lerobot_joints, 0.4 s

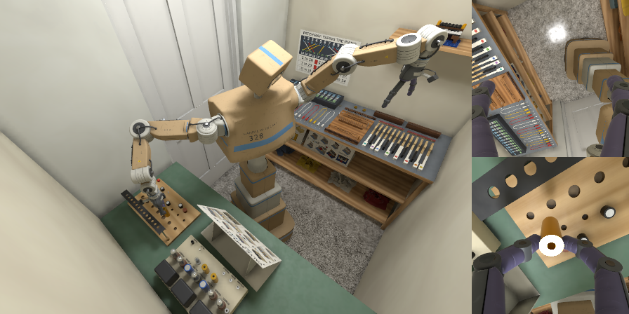R joints 76 123 -104 108 -63 -1 -95, 54 -615 169, 0 0 -100, -98 18 0, 19, tips 0 -17 145, 0 19 146. L joints 148 2 147 45 -44 113 -162, 387 436 647, 0 0 -100, 0 -100 0, 126, tips 0 75 146, 0 -74 147. Torso joints 627. Base. Camera 798 -489 1227, -61 27 -74, 47 88 -7
{"right_j1.pos": 76.1, "right_j2.pos": 122.6, "right_j3.pos": -104.4, "right_j4.pos": 108.2, "right_j5.pos": -62.6, "right_j6.pos": -0.8, "right_j7.pos": -95.2, "right_grip.pos": 15, "right_thumb_x.pos": 0.0, "right_thumb_y.pos": -17.1, "right_thumb_z.pos": 144.7, "right_index_x.pos": 0.0, "right_index_y.pos": 18.7, "right_index_z.pos": 145.8, "left_j1.pos": 148.0, "left_j2.pos": 1.9, "left_j3.pos": 146.8, "left_j4.pos": 44.7, "left_j5.pos": -44.4, "left_j6.pos": 112.7, "left_j7.pos": -161.9, "left_grip.pos": 100, "left_thumb_x.pos": 0.0, "left_thumb_y.pos": 74.6, "left_thumb_z.pos": 146.0, "left_index_x.pos": 0.0, "left_index_y.pos": -74.1, "left_index_z.pos": 146.5, "t1.pos": 627.5, "forward.pos": 0.0, "left.pos": 0.0, "turn_left.pos": 0.0}

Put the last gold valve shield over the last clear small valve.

{"right_j1.pos": 77.3, "right_j2.pos": 107.0, "right_j3.pos": -95.9, "right_j4.pos": 106.6, "right_j5.pos": -71.2, "right_j6.pos": -1.4, "right_j7.pos": -82.8, "right_grip.pos": 4, "right_thumb_x.pos": 0.0, "right_thumb_y.pos": 18.7, "right_thumb_z.pos": 122.4, "right_index_x.pos": 0.0, "right_index_y.pos": -32.2, "right_index_z.pos": 108.1, "left_j1.pos": 148.1, "left_j2.pos": 1.9, "left_j3.pos": 146.7, "left_j4.pos": 44.7, "left_j5.pos": -44.4, "left_j6.pos": 112.7, "left_j7.pos": -161.9, "left_grip.pos": 100, "left_thumb_x.pos": 0.0, "left_thumb_y.pos": 74.6, "left_thumb_z.pos": 146.0, "left_index_x.pos": 0.0, "left_index_y.pos": -74.1, "left_index_z.pos": 146.5, "t1.pos": 626.9, "forward.pos": 0.1, "left.pos": 0.0, "turn_left.pos": 0.0}
